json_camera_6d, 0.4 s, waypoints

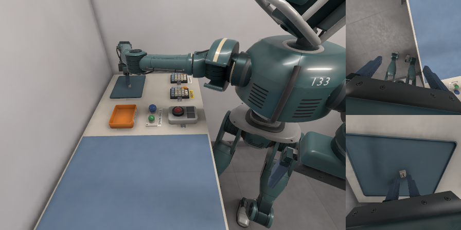R -276 -203 1056, -9 78 62, 29 62 -73, 22. L 238 141 296, 3 74 67, -87 -31 39, 110. Base. Camera 586, -3 -74 -67
{"right": {"position": [-0.276, -0.203, 1.056], "rotation": [0.951, -0.119, 0.284, 0.295, 0.620, -0.727], "gripper": 0.022}, "left": {"position": [0.238, 0.141, 0.296], "rotation": [-0.495, 0.594, -0.634, -0.868, -0.313, 0.385], "gripper": 0.110}, "base": [0.000, 0.000, 0.000]}

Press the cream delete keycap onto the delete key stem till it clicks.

{"right": {"position": [-0.278, -0.196, 1.061], "rotation": [0.951, -0.118, 0.285, 0.295, 0.621, -0.726], "gripper": 0.022}, "left": {"position": [0.238, 0.140, 0.296], "rotation": [-0.495, 0.594, -0.634, -0.868, -0.313, 0.385], "gripper": 0.110}, "base": [0.000, 0.000, 0.000]}
